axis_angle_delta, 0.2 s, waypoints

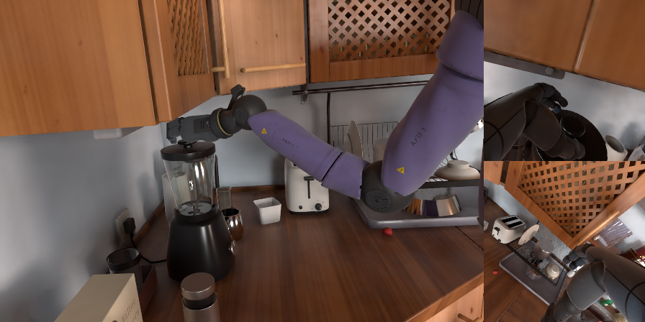R 415 13 571, 0 0 -100, 100 0 0, 83, tips 17 -11 104, 26 92 107, 7 92 107. L 395 736 364, 78 35 -52, 31 -94 -16, 63, tips 17 -1 106, 26 -80 107, 7 -80 107. Camera -419 544 512, 96 9 -26, 7 -99 -8

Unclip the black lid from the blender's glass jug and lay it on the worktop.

right position: -0.1 0.0 0.0; rotation: 0.68 -0.68 -0.26 0.1
left position: 1.7 1.1 -0.2; rotation: 0.48 0.06 -0.88 0.6; gripper: 6.3; thumb: 0.0 0.0 0.0; index: 0.0 0.0 0.0; middle: 0.0 0.0 0.0
